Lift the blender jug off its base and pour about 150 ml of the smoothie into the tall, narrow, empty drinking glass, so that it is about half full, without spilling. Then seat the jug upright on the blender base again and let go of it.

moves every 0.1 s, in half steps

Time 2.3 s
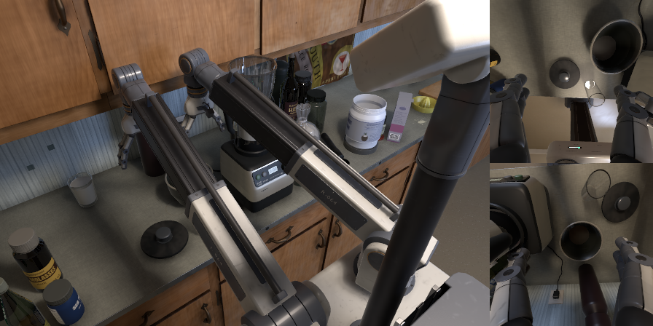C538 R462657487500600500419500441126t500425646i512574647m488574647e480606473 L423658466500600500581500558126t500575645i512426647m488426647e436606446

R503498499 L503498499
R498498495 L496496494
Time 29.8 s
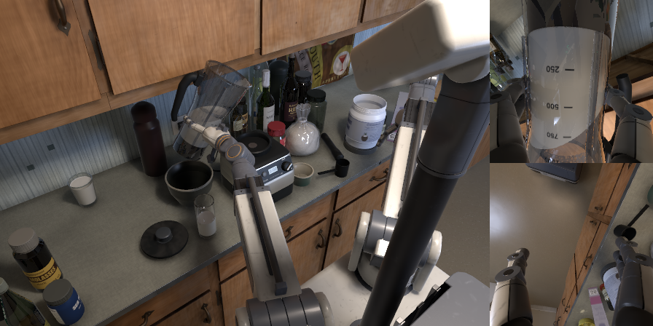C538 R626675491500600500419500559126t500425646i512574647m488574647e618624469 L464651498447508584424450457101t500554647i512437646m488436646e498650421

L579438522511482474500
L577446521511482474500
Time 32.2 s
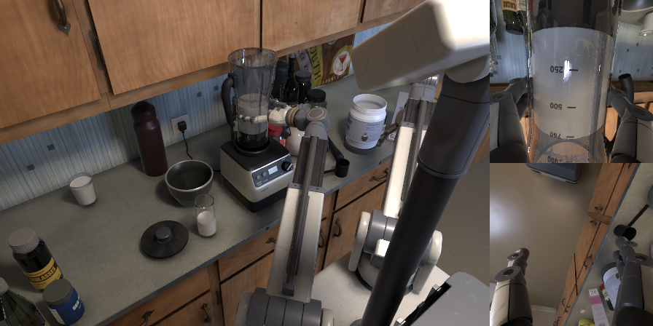C538 R626675491500600500419500559126t500425646i512574647m488574647e618624469 L504650512425520563436499423101t500558646i512440647m488439647e544641449

L501500492
L501502492
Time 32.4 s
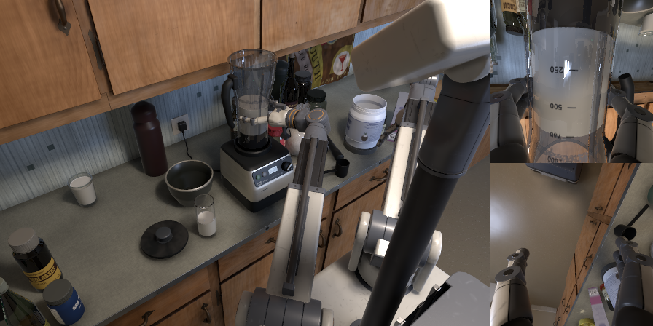C538 R626675491500600500419500559126t500425646i512574647m488574647e618624469 L504651511425520563436499423101t500558646i512440647m488439647e544642449

L502502494
L499502496
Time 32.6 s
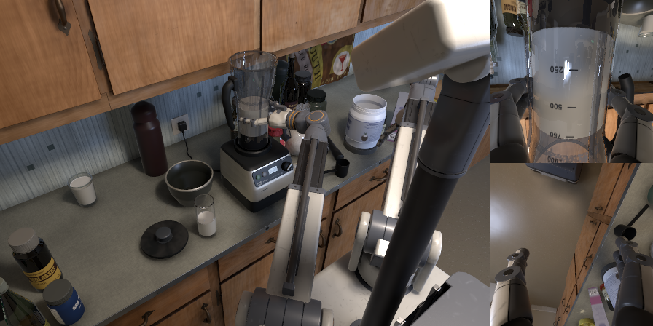C538 R626675491500600500419500559126t500425646i512574647m488574647e618624469 L504652511425520563436499423101t500558646i512440647m488439647e544643449

L499504496
L499504496
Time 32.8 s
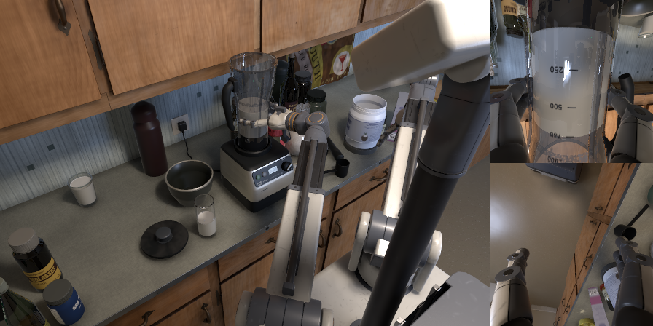C538 R626675491500600500419500559126t500425646i512574647m488574647e618624469 L504654511425520563436499423101t500558646i512440647m488439647e544644449

L500502494t500472499
L500500494
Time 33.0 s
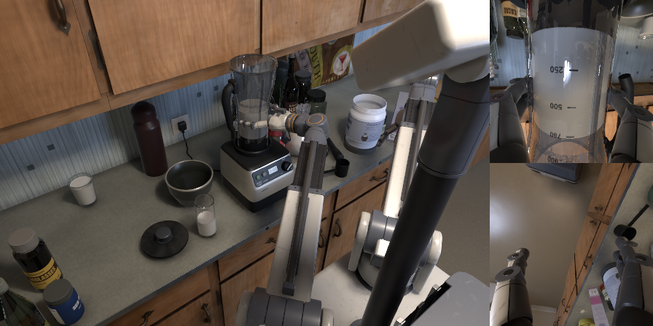C538 R626675491500600500419500559126t500425646i512574647m488574647e618624469 L504655511425520563436499423101t500558646i512440647m488439647e544645449

L500500494
L499500496
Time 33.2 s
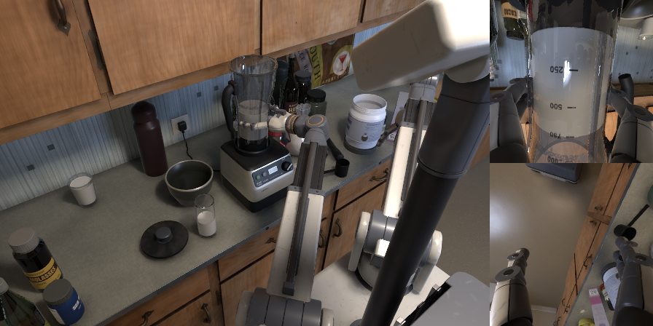C538 R626675491500600500419500559126t500425646i512574647m488574647e618624469 L504656511425520563436499423101t500558646i512440647m488439647e544646448

L499500496
L500500494
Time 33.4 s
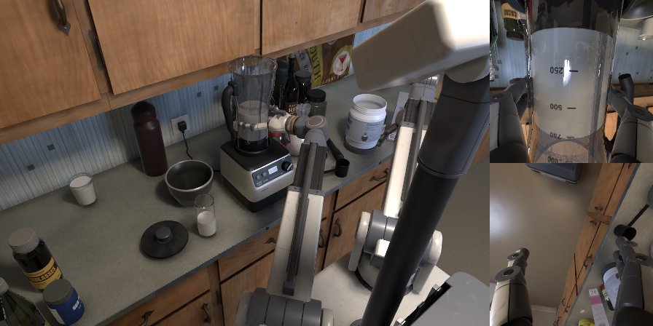C538 R626675491500600500419500559126t500425646i512574647m488574647e618624469 L504656511425519563436499423101t500557646i512440647m488439647e543647449

L500500494
L499492496
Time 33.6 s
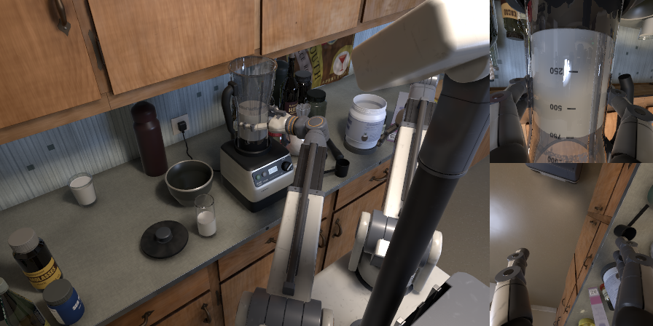C538 R626675491500600500419500559126t500425646i512574647m488574647e618624469 L504656511425519563436499423101t500557646i512440647m488439647e543647448

hold
hold
